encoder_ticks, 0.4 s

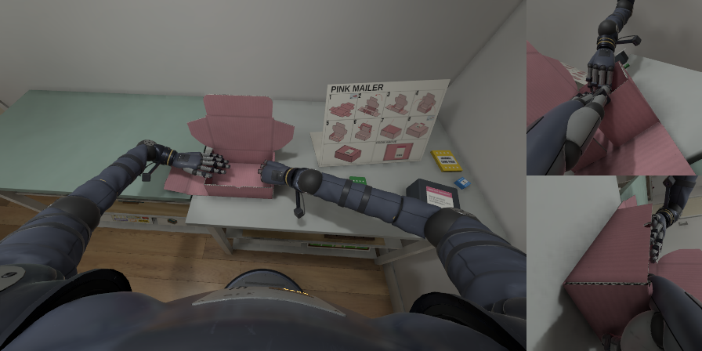R joints 42 32 -79 97 22 -29 -20, 517 -2 826, 64 3 -77, 1 100 6, 14, tips 12 31 124, 21 60 124, 4 61 124, -13 58 121, -27 60 109. L joints 36 38 -46 50 123 -81 -105, 496 238 811, -6 -47 -88, -2 88 -47, 27, tips 49 -106 75, 26 -141 100, 4 -153 102, -17 -145 97, -40 -122 86. Torso joints 761. Base. Head 4 58. Camera 112 2 1459, 53 3 -84, 6 -100 0
2521,2407,1150,3151,2296,1723,1822,14,12,31,124,21,60,124,4,61,124,-13,58,121,-27,60,109,2460,2483,1525,2622,3444,1125,852,27,49,-106,75,26,-141,100,4,-153,102,-17,-145,97,-40,-122,86,761,0,0,2048,2089,2707

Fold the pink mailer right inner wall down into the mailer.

2518,2410,1152,3151,2280,1737,1813,0,17,52,116,21,52,122,4,57,123,-13,56,121,-28,61,109,2461,2471,1517,2596,3430,1128,841,31,50,-101,81,26,-143,97,4,-153,102,-17,-145,97,-41,-120,88,759,0,0,2048,2087,2706
